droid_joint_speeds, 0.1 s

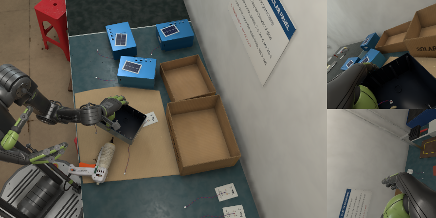R joints 104 19 -57 125 -130 77 -2, 366 117 1407, 19 98 10, 90 -13 -41, 96, tips 15 -12 123, 21 106 124, 4 106 125, -13 107 122, -28 104 102. L joints -4 10 16 132 -35 -116 61, 283 437 896, 3 11 -99, 7 -99 -11, 96, tips 15 24 117, 21 -118 117, 4 -118 119, -12 -118 115, -28 -108 99. Torso joints 458. Camera 756 -16 2083, -24 44 -87, 84 54 4

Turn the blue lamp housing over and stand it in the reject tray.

[0.00, 0.00, 0.00, 0.01, -0.01, 0.01, 0.01, 0.00, 0.000, 0.000, 0.000, 0.000, 0.000, 0.000, 0.000, 0.000, 0.000, 0.000, 0.000, 0.000, 0.000, 0.000, 0.000, 0.68, -0.13, -0.76, -0.63, -0.93, 0.02, -0.91, 0.00, 0.000, 0.000, 0.000, 0.000, 0.000, 0.000, 0.000, 0.000, 0.000, 0.000, 0.000, 0.000, 0.000, 0.000, 0.000, 0.003]
